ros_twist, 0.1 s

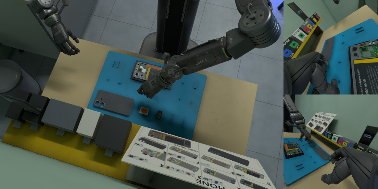R 429 -320 142, 1 50 -87, 87 42 25, 43, tips 13 11 105, 18 67 105, 3 67 105, -10 67 102, -23 69 92. L 502 12 51, -1 2 -100, -60 80 2, 27, tips 13 -12 90, 13 -67 91, 5 -37 62, -8 -34 56, -18 -33 49. Base. Camera 855 113 1068, -30 -12 -95, -28 96 -3

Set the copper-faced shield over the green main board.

right_twist: {linear: {x: 0.000, y: -0.004, z: -0.001}, angular: {x: 0.00, y: 0.00, z: 0.00}}
right_gripper: {position: 0.043}
right_thumb: {thumb_x: 0.000, thumb_y: 0.000, thumb_z: 0.000}
right_index: {index_x: 0.000, index_y: 0.000, index_z: 0.000}
right_middle: {middle_x: 0.000, middle_y: 0.000, middle_z: 0.000}
right_ring: {ring_x: 0.000, ring_y: 0.000, ring_z: 0.000}
right_little: {little_x: 0.000, little_y: 0.000, little_z: 0.000}
left_twist: {linear: {x: 0.046, y: -0.019, z: 0.005}, angular: {x: 0.02, y: -0.02, z: -0.42}}
left_gripper: {position: 0.028}
left_thumb: {thumb_x: 0.000, thumb_y: 0.000, thumb_z: 0.000}
left_index: {index_x: 0.000, index_y: 0.000, index_z: 0.000}
left_middle: {middle_x: 0.000, middle_y: 0.000, middle_z: 0.000}
left_ring: {ring_x: 0.000, ring_y: 0.000, ring_z: 0.000}
left_little: {little_x: 0.000, little_y: 0.000, little_z: 0.000}
cmd_vel: {linear: {x: 0.000, y: 0.000}, angular: {z: 0.00}}
